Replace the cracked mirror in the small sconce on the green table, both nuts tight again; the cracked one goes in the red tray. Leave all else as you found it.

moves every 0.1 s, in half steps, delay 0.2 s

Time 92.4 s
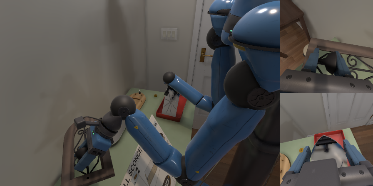C532 R558650515531565570592499460089e598638425 L446616333435571473467505594039e534635337

R518560538462500518500
R515558533464500517500
R513554527467500515500
R510552520471500514500
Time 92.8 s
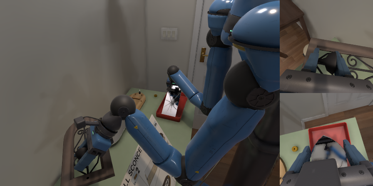C532 R561662524522584550592499460089e588639432 L445616333435571473467505594039e534635337

R508548514475500512500
R507546512476500510500
R506544509476500510500
R505540507478500509500
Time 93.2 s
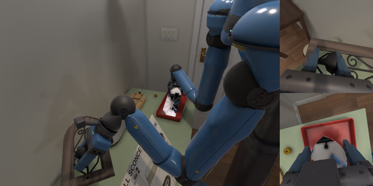C532 R564676530511596526592500461089e583639441 L445616334435571473467505594039e534635337

R504534505481500507500
R503528503485500506500
R501524502488500507500
R502520499489500504500
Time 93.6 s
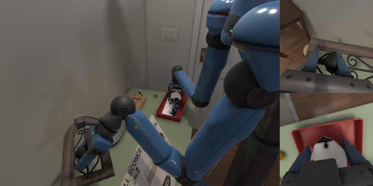C532 R565686532504599509592500461089e582638449 L445616334435571473467505594039e534635337

R500514500493500503500
R500510500494500502510
R502504499
R502500499
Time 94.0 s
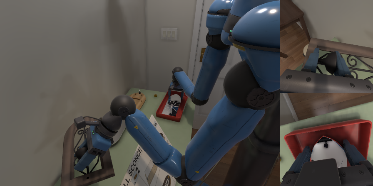C532 R565690532500600501592500461089e582637453 L446616333435571473467505594039e534635337

hold
hold
hold
R500498500
